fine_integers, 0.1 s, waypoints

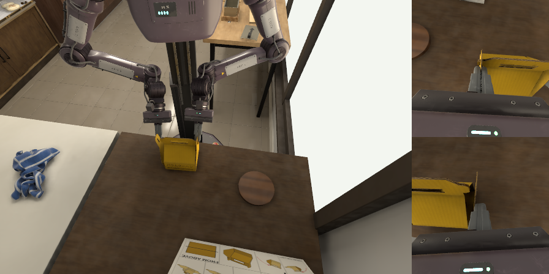R 274 -138 109, 66 -7 -75, -10 -99 0, 0. L 317 24 143, 65 -17 -74, -25 -97 1, 1. Base. Camera 802 -3 833, -57 7 -82, 13 99 -1
27429,-13839,10939,28939,-1457,11054,0,31736,2429,14282,28250,-3518,10827,53,0,0,0

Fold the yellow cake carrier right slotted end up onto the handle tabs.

27486,-13350,11006,28946,-1451,11053,48,31718,2374,14247,28272,-3620,10818,0,0,32,-1
